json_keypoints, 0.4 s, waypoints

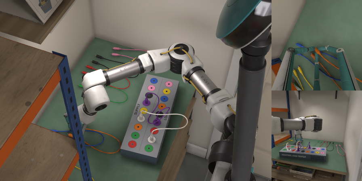R 704 -169 12, 44 5 -90, -89 -9 -44, 12, tips 0 -13 197, 10 6 197, -10 6 197. Base. Camera 89 587 1486, 24 -56 -79, -92 -39 -1
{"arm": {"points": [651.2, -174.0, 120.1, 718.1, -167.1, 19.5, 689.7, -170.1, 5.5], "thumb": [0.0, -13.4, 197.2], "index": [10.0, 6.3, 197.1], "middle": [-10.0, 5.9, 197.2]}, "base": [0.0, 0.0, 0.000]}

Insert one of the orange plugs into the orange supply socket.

{"arm": {"points": [646.8, -176.0, 137.4, 714.4, -168.5, 38.1, 697.1, -170.3, 28.2], "thumb": [0.0, -5.5, 195.7], "index": [1.3, 0.5, 194.7], "middle": [0.2, 0.5, 194.5]}, "base": [0.1, -0.1, 0.000]}
